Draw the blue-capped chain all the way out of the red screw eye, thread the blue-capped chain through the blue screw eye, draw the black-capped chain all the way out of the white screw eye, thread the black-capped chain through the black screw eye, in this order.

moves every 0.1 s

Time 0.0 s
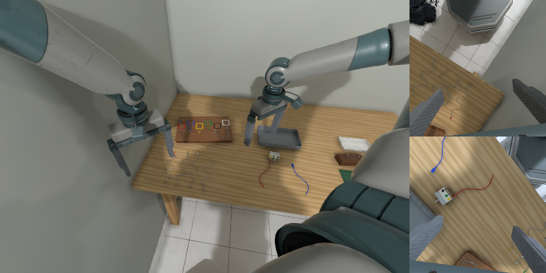C544 R555628379500600500415500447128e620523338 L458617338500600500415500448128e432487285

R500499498500500500460 L500499498
R504499496500495500460
R511500492500487500460
R517500489500483500460
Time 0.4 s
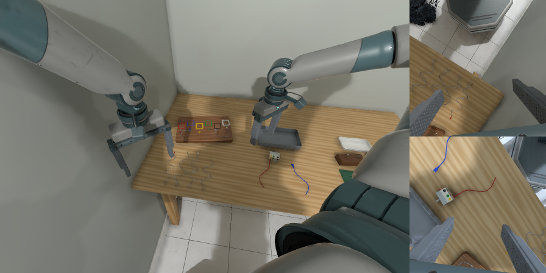C544 R558628378500600500420500440074e622524337 L458617338500600500415500448128e432487285

R519500488500485500460
R518500488500488500470e522527484
R518500489500490499500e525538482 L499499499
R516501489500490499500e523548483
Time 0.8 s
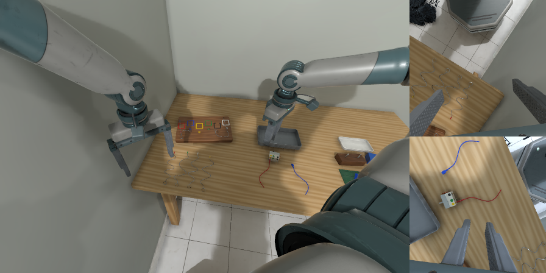C544 R564629375500600500430500429028e631534331 L458616338500600500415500448128e432487285

R514501490500490499500e518538485
R512501491500490500500e510516489
R511501491500491499500e504491493
R511500491500491499500e503480493
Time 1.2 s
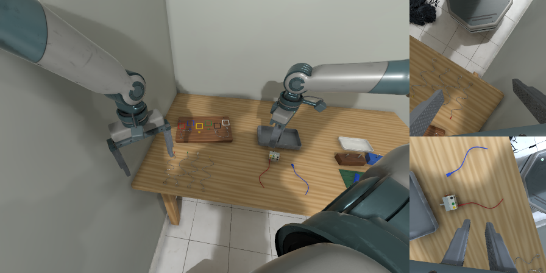C544 R568630372500600500439500421028e635540326 L458617338500600500415500448128e431487285

R511501491500491500500
R511501492500488500500
R512503492500484500500
R506505495500480500500
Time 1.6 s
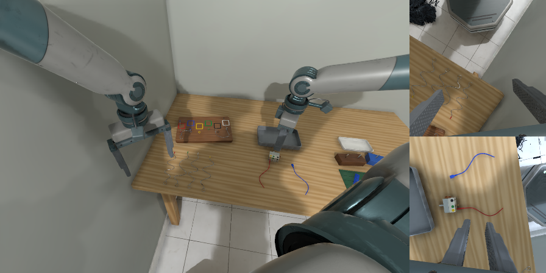C544 R572631370500600500452500412028e636532324 L458617338500600500415500448128e432487285

R496505500500477500500
R486505504500478500500
R480504508500482500500
R479503510501486500500e498591509
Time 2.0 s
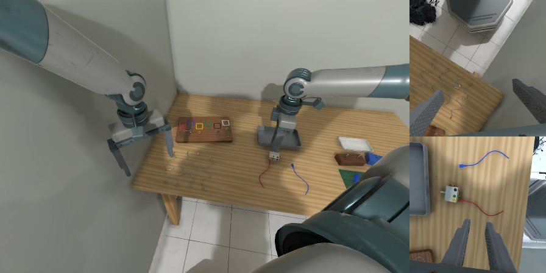C544 R567633372500600499475499403028e636542326 L458617338500600500415500448128e432487285

R479503510501487500500e491599509
R474503512501485500500e478599514
R466503515500483500500e463589523
R458503519500480499500e456568530
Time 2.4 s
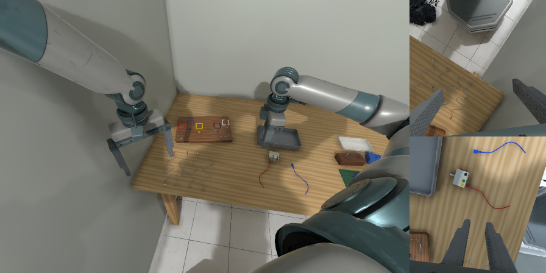C544 R558634377499600499493499400028e630574330 L458616338500600500415500448128e431487285

R454503522501478499500e453543534
R452503523501477499500e455523535
R453503522501476500500e457511534 L500499498
R454502522501476500500e457508532
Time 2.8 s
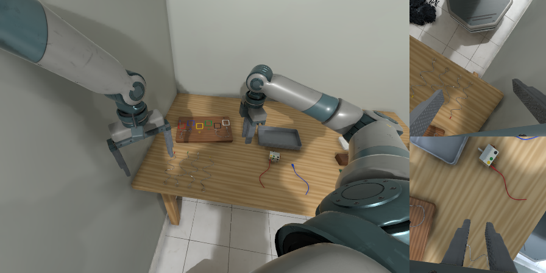C544 R542636385500600499521499402028e615585342 L458617338500600500415500448128e432487285

R454502522501476500500e457504530
R454503523501477500500e456504528
R453504523501477501500e455503526
R453504523501477501500e456499525
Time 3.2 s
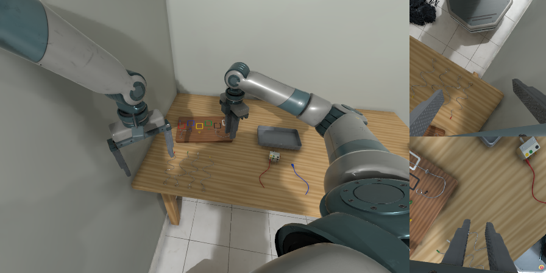C544 R526638393500600499548499412028e600587352 L458616338500600500415500448128e432487285

R453503523501477501500e455498523
R454503522501476500500
R454503522501476500500
R454503522501476500500
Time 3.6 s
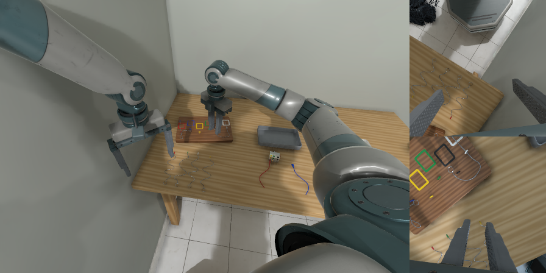C544 R510639402501600499571499430028e584587359 L458617338500600500415500448128e433487284

R454503523501477501500
R453503522501477501500
R453504523501477501500
R453504522501477500500
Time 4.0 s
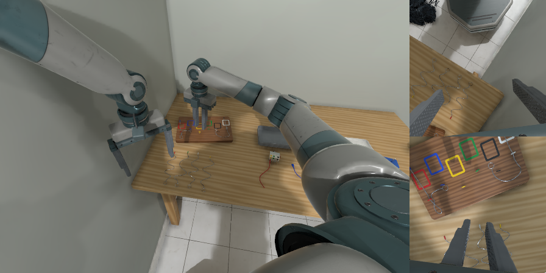C544 R493641410500600499588499453028e566586364 L458617338500600500415500448128e433487284

R454503522501477500500
R455503522501476500500
R456503521501476501500
R460503519501476501500
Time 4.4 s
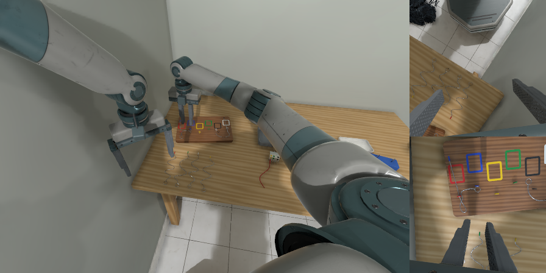C544 R478643418500600499598499480028e547583366 L458617338500600500415500448128e433487284

R465502517502477501500
R473502513502477500500
R479501510501477500500
R486501506501482500500
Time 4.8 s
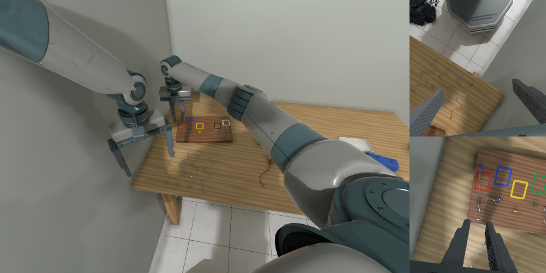C544 R469643423501600499600499508028e533579366 L459617338500600500415500448128e433487284

R493500502501489501500
hold
hold
hold
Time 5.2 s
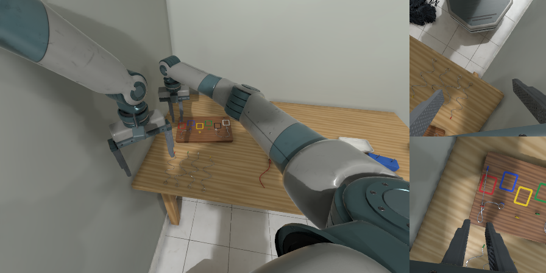C544 R468644424500600500599500514028e531579366 L459616338500600500415500448128e433487284

hold
hold
R499498498
R499497497
hold
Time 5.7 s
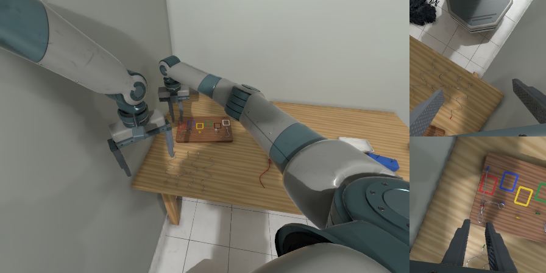C544 R467644423500600500599500514028e531579366 L459617338500600500415500448128e433487284

hold
hold
hold
R500503498e495502500 L499504499e498508502
R500511498e495510500 L499512499e498516502
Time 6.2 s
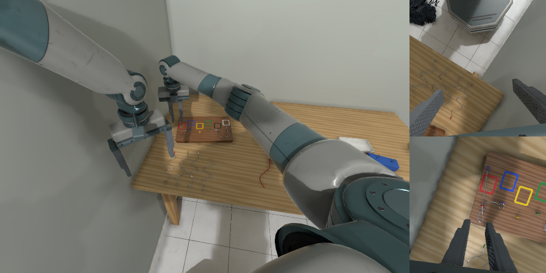C544 R467643423500600500599500514028e531579366 L458617338500600500415500448128e433487284

R500520498e495520499 L500521498e498525503
R500527498e494526499 L500527498e498530504
R500530498e494527498 L500530499e498531504
R500527498e494525499 L499527499e499530504
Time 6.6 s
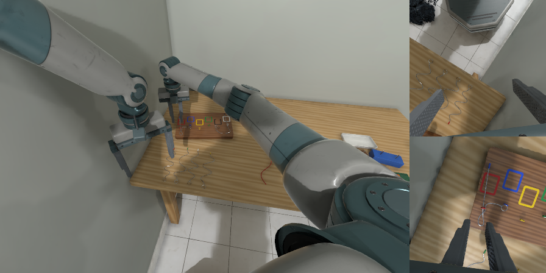C544 R467645423500600500599500514028e531579366 L458618338500600500415500448128e433488285

R500521498e495522500 L500521499e498526501
R500511498e495516500 L500512498e498519499
Le497511499
hold
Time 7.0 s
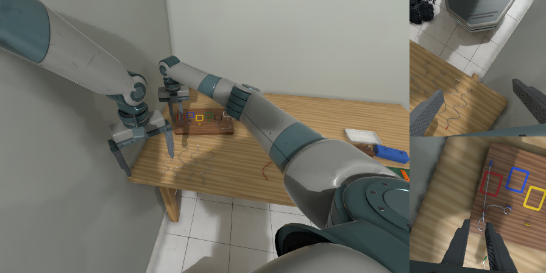C544 R467644423500600500599500514028e531578366 L458617338500600500415500448128e433487284

hold
hold
hold
R503509501
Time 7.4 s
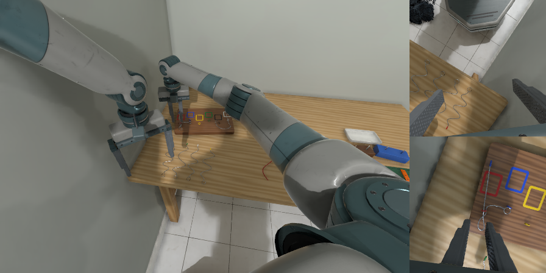C544 R467644423500600500599500514028e531578366 L458617338500600500415500448128e433487284

R505517504500501500500
R506524505
R504524503500501500500
R503520501
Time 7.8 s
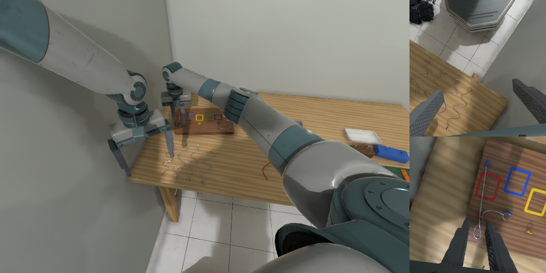C544 R469652425500600500599500513028e530581365 L458617338500600500415500448128e433487284

R501513499
R500507499
hold
R500500498
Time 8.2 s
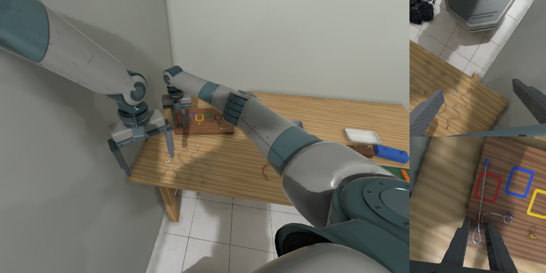C544 R469655426500600500599500513028e529583364 L458617338500600500415500448128e433487285

R500499498
hold
R500499498500501500471
hold
hold
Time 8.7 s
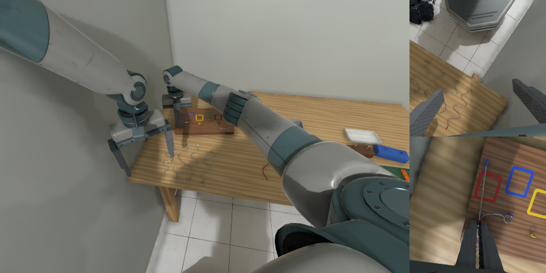C544 R469654425500600500599500512001e529583364 L458617338500600500415500448128e433487285

hold
R500500496
R501498487
R503496474
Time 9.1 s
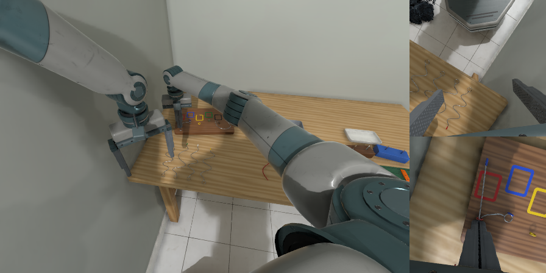C544 R469654424500600500599500512001e531583364 L458617338500600500415500448128e433487285

R505494461
R507492453
R507492454
R505493459
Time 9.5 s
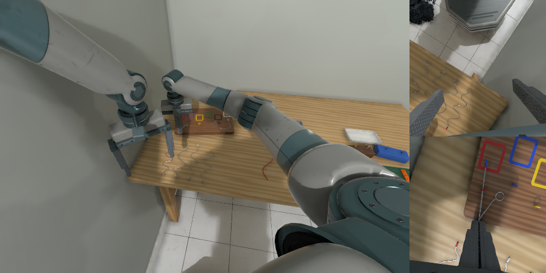C544 R471652411500600501599500512001e543588364 L458617338500600500415500448128e433487285

R504495468
R502498475
R502502479
R502508480
